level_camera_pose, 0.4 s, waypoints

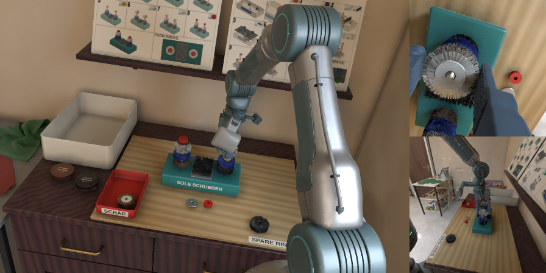R 152 698 1003, 0 100 0, -12 0 -99, 56. Camera 855, 6 54 84, 99 -11 0
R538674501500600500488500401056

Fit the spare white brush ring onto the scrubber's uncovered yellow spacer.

R538679501501600501488501401068
